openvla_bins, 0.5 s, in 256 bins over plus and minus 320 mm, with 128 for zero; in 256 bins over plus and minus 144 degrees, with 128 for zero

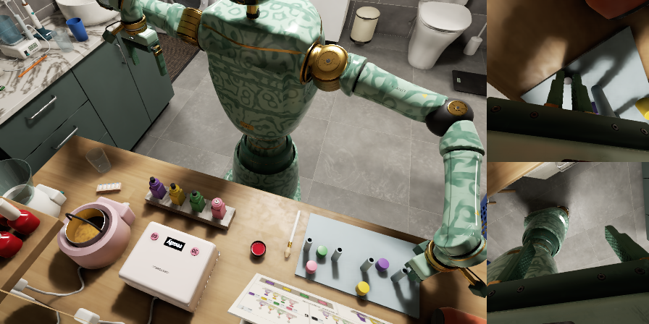R -304 -310 918, 4 61 79, -84 -41 36, 110. L 449 292 740, 5 61 79, -93 31 -19, 13. Base. Camera 805, -4 -61 -79

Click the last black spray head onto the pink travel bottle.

128 128 128 128 128 128 255 121 105 101 128 128 128 0 128 128 128
